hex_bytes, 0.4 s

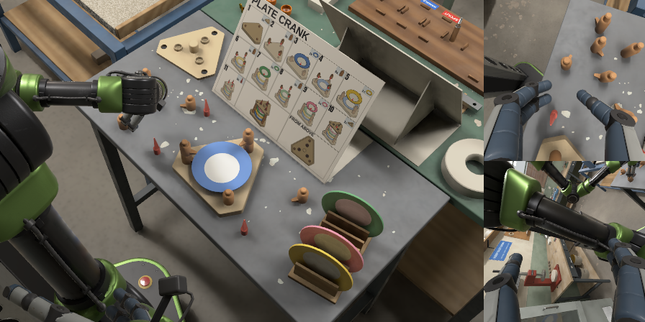R -189 599 203, -76 32 57, 51 83 21, 126, tips 0 -75 146, 12 74 147, -12 74 147. L -257 1071 838, -37 91 21, 54 2 84, 38, tips 0 28 145, 12 -27 147, -12 -27 146. Base. Camera 2019, 0 84 55, 100 0 0

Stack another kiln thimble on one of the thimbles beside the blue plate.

7FE7FE8028008008000008008008008008008008008008009A08289AB8588AA705B43800800800800800800800800800800800800
